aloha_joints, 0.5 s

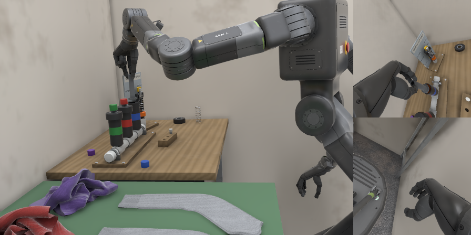R joints -41 14 -6 74 32 7 -17, 59 -280 477, 0 0 -100, 100 0 0, 40, tips 15 20 124, 21 74 126, 4 75 125, -12 75 122, -28 77 109. L joints 74 36 -48 80 65 -80 5, 601 199 1055, 0 0 -100, -88 48 0, 11, tips 15 -34 124, 24 -59 126, 6 -60 125, -10 -43 56, -22 -41 51. Torso joints 311. Base. Camera -281 1353 1180, 51 -84 -20, -86 -51 -6
[1.284, 0.626, -0.846, 1.403, 1.140, -1.390, 0.082, 0.11, 0.015, -0.034, 0.124, 0.024, -0.059, 0.126, 0.006, -0.060, 0.125, -0.010, -0.043, 0.056, -0.022, -0.041, 0.051, -0.711, 0.239, -0.105, 1.293, 0.560, 0.115, -0.303, 0.41, 0.015, 0.020, 0.124, 0.021, 0.074, 0.126, 0.004, 0.075, 0.125, -0.012, 0.075, 0.122, -0.028, 0.077, 0.109, 0.311, 0.000, 0.000, 0.000]

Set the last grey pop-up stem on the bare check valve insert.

[1.246, 0.645, -0.838, 1.441, 1.130, -1.351, 0.095, 0.00, 0.016, -0.046, 0.120, 0.022, -0.052, 0.123, 0.006, -0.054, 0.123, -0.010, -0.042, 0.056, -0.021, -0.041, 0.051, -0.711, 0.240, -0.106, 1.292, 0.560, 0.114, -0.303, 0.41, 0.015, 0.020, 0.124, 0.021, 0.075, 0.126, 0.004, 0.074, 0.125, -0.012, 0.075, 0.122, -0.028, 0.077, 0.109, 0.311, 0.000, 0.000, 0.000]
